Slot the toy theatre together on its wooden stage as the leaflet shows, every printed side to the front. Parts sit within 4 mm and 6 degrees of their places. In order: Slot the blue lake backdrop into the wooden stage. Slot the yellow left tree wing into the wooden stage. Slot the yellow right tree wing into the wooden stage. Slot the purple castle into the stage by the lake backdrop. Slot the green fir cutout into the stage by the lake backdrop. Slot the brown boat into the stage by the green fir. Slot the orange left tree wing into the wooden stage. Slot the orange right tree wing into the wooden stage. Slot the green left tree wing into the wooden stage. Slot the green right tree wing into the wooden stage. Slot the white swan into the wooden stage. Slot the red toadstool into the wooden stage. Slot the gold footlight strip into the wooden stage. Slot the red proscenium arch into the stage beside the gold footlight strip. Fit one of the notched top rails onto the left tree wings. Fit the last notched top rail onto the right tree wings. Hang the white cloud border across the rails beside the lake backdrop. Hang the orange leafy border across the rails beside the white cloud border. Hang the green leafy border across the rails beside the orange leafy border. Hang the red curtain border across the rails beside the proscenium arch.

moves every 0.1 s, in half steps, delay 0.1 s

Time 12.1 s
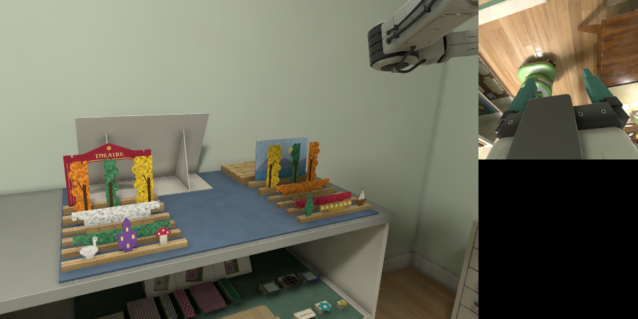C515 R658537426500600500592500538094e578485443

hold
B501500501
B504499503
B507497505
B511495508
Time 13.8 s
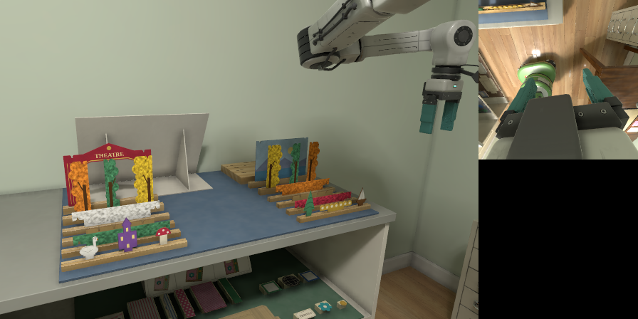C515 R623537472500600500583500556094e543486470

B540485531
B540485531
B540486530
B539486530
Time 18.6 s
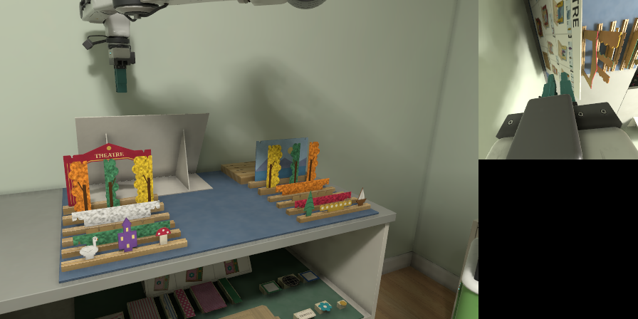C515 R400521526501600500546500411012e436460452

R490500502
R497500503500502500500
hold
hold
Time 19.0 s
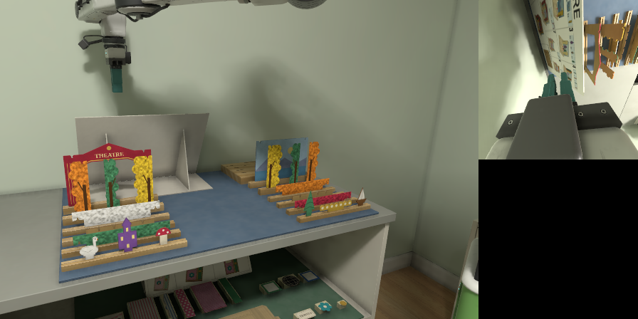C515 R397522527500600500543500410012e437460454

hold
hold
R520496509
R542494519
R571494532
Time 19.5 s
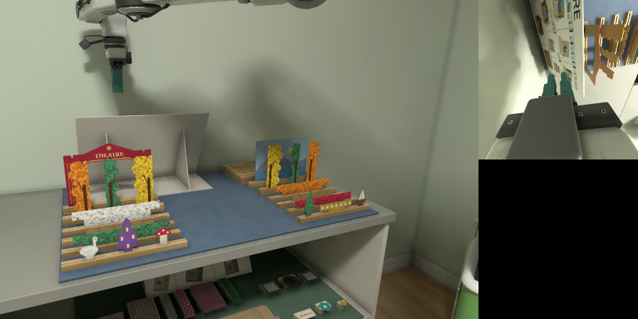C515 R399521527500600500544500410012e437460454

R593496541e502494505
R610498549
R613498550
R615500551
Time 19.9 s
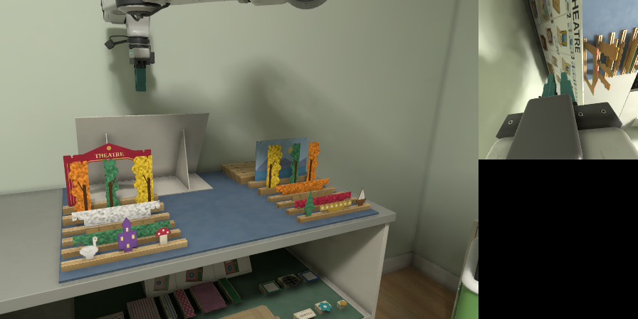C515 R417521535500600500544500410012e437460455

R613500550e515500540
R606502547e518498548
R592502543
R566502529
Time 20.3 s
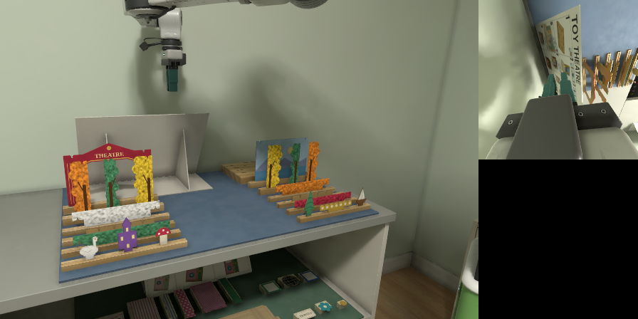C515 R443521547500600500544500410012e441460466

R538502517
R518502508
R509502504
hold
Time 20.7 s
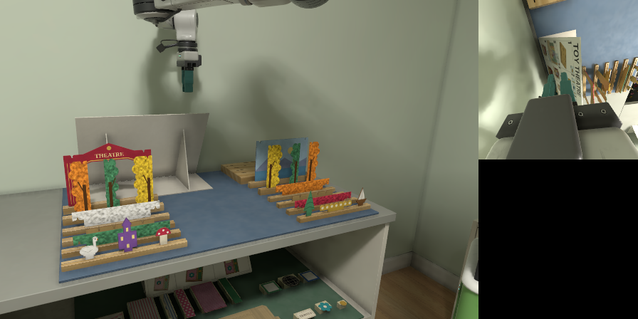C515 R451522551500600500544500410012e443461469

hold
hold
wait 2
R518500499500486500500
R537502501500470500500
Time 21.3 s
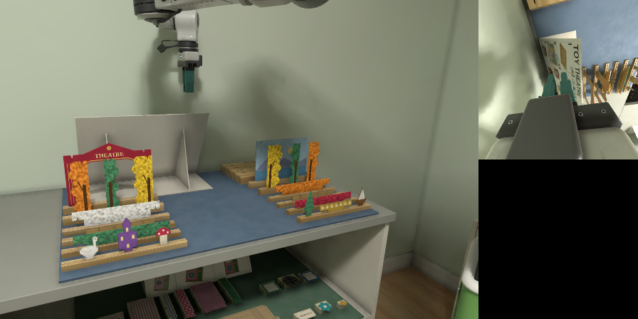C515 R451522551500600500545500411012e443461469

R560508503500452500500e506502511
R575512503500438500500
R582514502500432500500
R584516502500430500500
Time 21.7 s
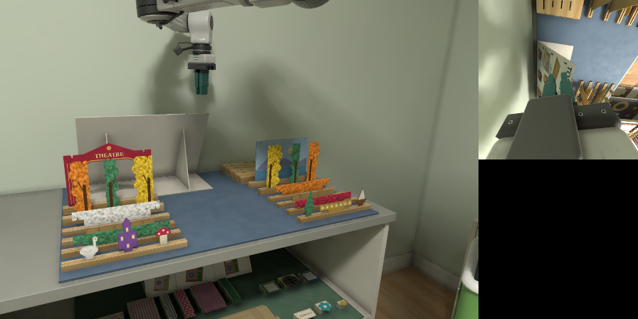C515 R465524551500600500574500433012e444462471

R583516504500428500500e516512527
R584516502500428500500e519510530
R584516502500428500500e520514529
R584518502500428500500e525518533
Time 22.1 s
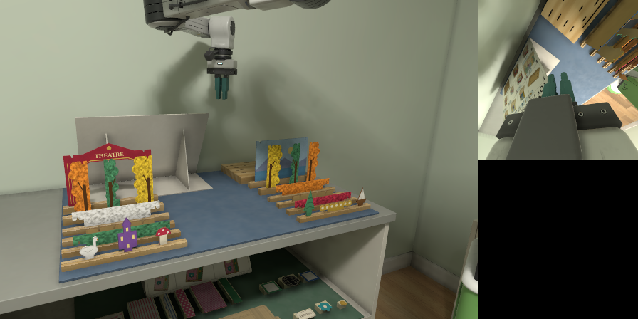C515 R482527552500600500598500479012e447465476

R584518502500428500500e527520534
R584518502500428500500e527520532
R584518502501428498500e532520536
R583516504501428498500e536520538
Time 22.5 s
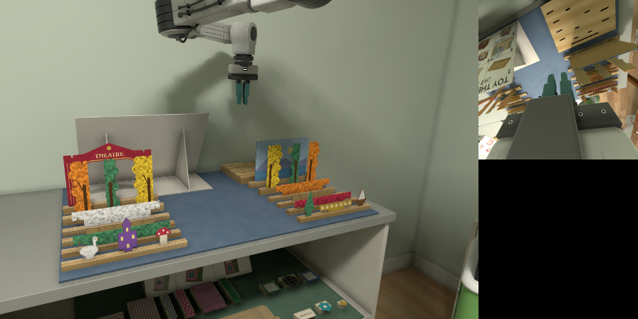C515 R500531552500600500595500531012e453469483

R584518502500428500500e538524537
R584518502500428500500e542522538
R584518502500428500500e545522537
R584518502501430498500e545522536
